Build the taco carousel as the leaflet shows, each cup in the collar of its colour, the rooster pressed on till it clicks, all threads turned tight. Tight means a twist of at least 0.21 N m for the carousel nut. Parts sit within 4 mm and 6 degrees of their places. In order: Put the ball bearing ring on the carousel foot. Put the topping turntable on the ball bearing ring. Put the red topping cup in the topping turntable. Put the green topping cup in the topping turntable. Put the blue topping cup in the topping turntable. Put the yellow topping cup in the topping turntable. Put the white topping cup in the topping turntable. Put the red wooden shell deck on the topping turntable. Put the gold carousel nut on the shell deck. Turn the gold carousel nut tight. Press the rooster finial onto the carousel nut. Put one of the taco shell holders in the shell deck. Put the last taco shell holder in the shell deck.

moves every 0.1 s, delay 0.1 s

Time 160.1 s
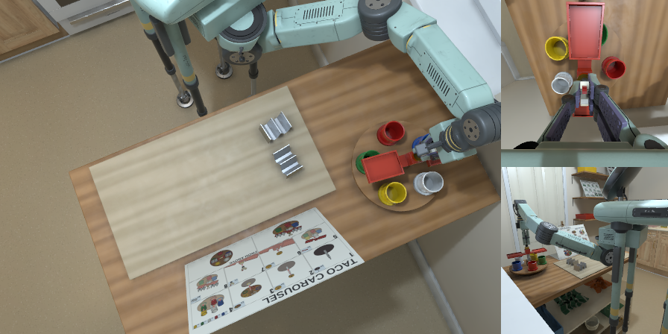C580 R607724299500600500472500596011e574698376

hold
hold
R500499500500500500517
hold
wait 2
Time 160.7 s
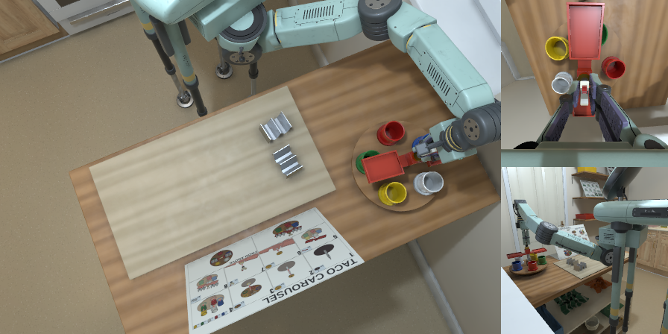C580 R607724299500600500472500596024e574698376

R500500500
hold
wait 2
R496497499
R490492498
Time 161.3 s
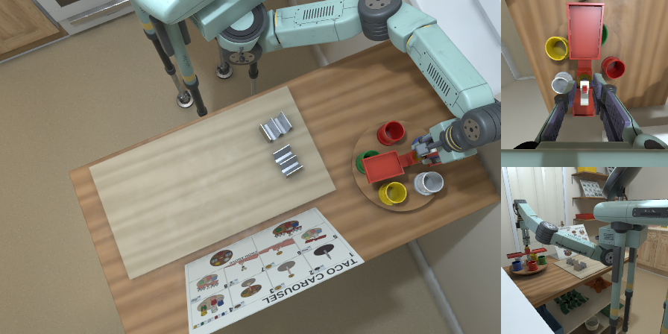C580 R607724299500600500472500596028e574698376

R483487496
R477484496500501499500
R469484495499504498500
R461484493497507496500
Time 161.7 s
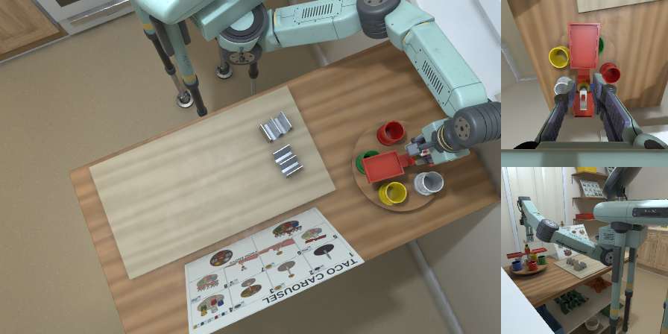C580 R599718298501600500473500596028e573695376

R455485487495509494500
R452487482493511493500
R451492477495513495500
R453496473498513499500
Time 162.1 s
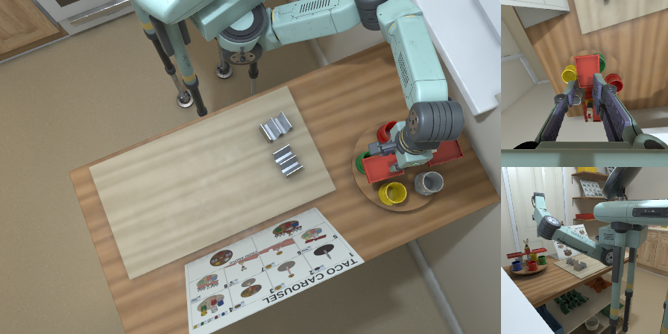C580 R580712292510599492488509599028e571691379

R454504468503513504500
R460512466508512507500
R472522469508511506500
R484527473506509504500
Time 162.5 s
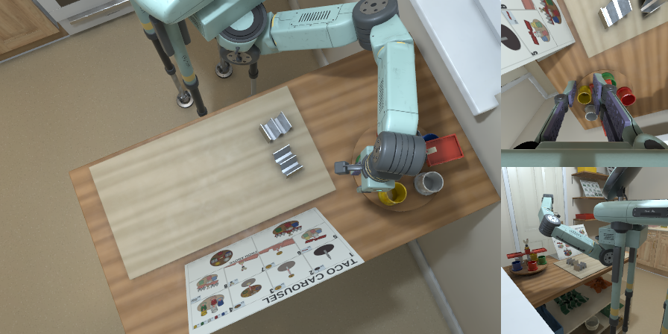C580 R561717277503600498507502600028e569691361

R494523482503505503500
R499515489
R501507496
R500503499
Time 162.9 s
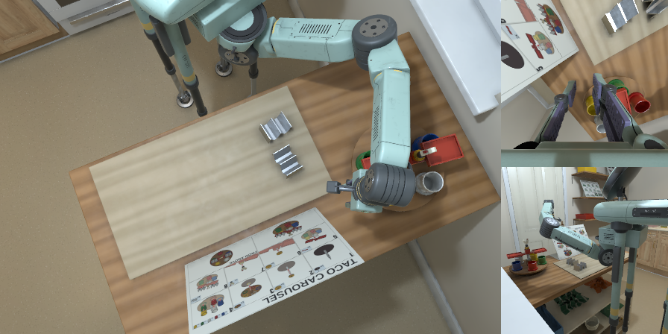C580 R559724272500600501512499599028e569694355

hold
hold
hold
B496504503
B489510507
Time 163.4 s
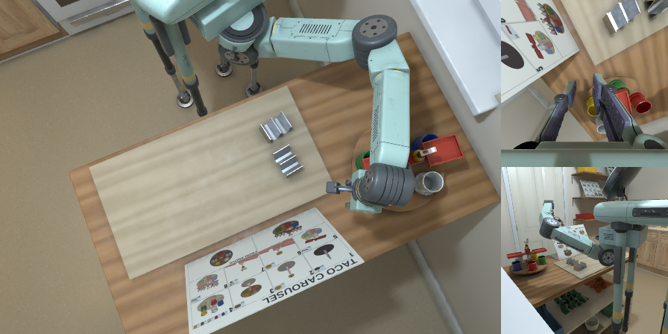C580 R560724272500600501511499599028e569695356

B481517513
B474523518
B467529522
B462534526
